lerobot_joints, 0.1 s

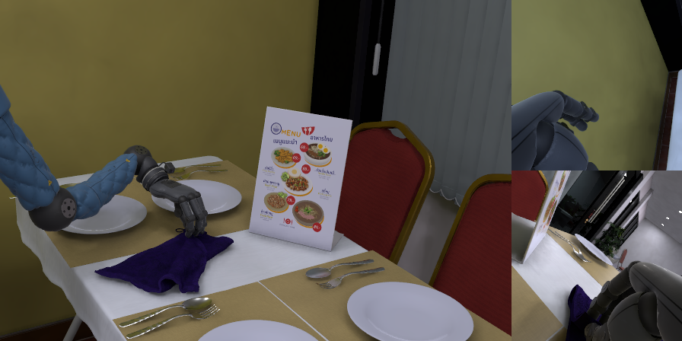R joints 21 18 10 80 -49 -107 89, 389 -597 30, -21 -38 -90, -42 -80 43, 0, tips 18 42 121, 25 58 124, 6 58 124, -13 55 121. L joints 122 -4 -58 67 66 -115 63, 496 -49 576, 0 0 -100, -100 0 0, 96, tips 17 13 122, 29 -106 123, 6 -107 125, -18 -107 121. Torso joints 340. Camera -992 -969 712, 92 16 -35, 18 -98 5
{"right_j1.pos": 21.2, "right_j2.pos": 18.3, "right_j3.pos": 10.4, "right_j4.pos": 79.7, "right_j5.pos": -49.3, "right_j6.pos": -107.3, "right_j7.pos": 89.1, "right_grip.pos": 0, "right_thumb_x.pos": 17.7, "right_thumb_y.pos": 41.9, "right_thumb_z.pos": 120.8, "right_index_x.pos": 24.6, "right_index_y.pos": 58.4, "right_index_z.pos": 123.8, "right_middle_x.pos": 5.6, "right_middle_y.pos": 58.5, "right_middle_z.pos": 123.5, "right_ring_x.pos": -13.3, "right_ring_y.pos": 55.1, "right_ring_z.pos": 121.1, "left_j1.pos": 122.3, "left_j2.pos": -4.1, "left_j3.pos": -57.7, "left_j4.pos": 67.5, "left_j5.pos": 65.6, "left_j6.pos": -115.0, "left_j7.pos": 63.3, "left_grip.pos": 100, "left_thumb_x.pos": 16.9, "left_thumb_y.pos": 12.6, "left_thumb_z.pos": 122.0, "left_index_x.pos": 29.1, "left_index_y.pos": -106.0, "left_index_z.pos": 123.5, "left_middle_x.pos": 5.6, "left_middle_y.pos": -106.9, "left_middle_z.pos": 124.6, "left_ring_x.pos": -18.0, "left_ring_y.pos": -107.0, "left_ring_z.pos": 121.0, "t1.pos": 339.9}

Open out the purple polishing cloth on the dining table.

{"right_j1.pos": 21.5, "right_j2.pos": 17.3, "right_j3.pos": 11.5, "right_j4.pos": 79.8, "right_j5.pos": -50.7, "right_j6.pos": -106.6, "right_j7.pos": 88.3, "right_grip.pos": 0, "right_thumb_x.pos": 17.8, "right_thumb_y.pos": 40.9, "right_thumb_z.pos": 120.8, "right_index_x.pos": 24.6, "right_index_y.pos": 56.4, "right_index_z.pos": 122.8, "right_middle_x.pos": 5.6, "right_middle_y.pos": 59.5, "right_middle_z.pos": 123.5, "right_ring_x.pos": -13.3, "right_ring_y.pos": 59.1, "right_ring_z.pos": 121.1, "left_j1.pos": 122.4, "left_j2.pos": -4.1, "left_j3.pos": -57.7, "left_j4.pos": 67.4, "left_j5.pos": 65.6, "left_j6.pos": -115.0, "left_j7.pos": 63.2, "left_grip.pos": 100, "left_thumb_x.pos": 16.9, "left_thumb_y.pos": 12.6, "left_thumb_z.pos": 122.0, "left_index_x.pos": 29.1, "left_index_y.pos": -106.0, "left_index_z.pos": 123.5, "left_middle_x.pos": 5.6, "left_middle_y.pos": -106.9, "left_middle_z.pos": 124.6, "left_ring_x.pos": -18.0, "left_ring_y.pos": -107.0, "left_ring_z.pos": 121.0, "t1.pos": 339.2}
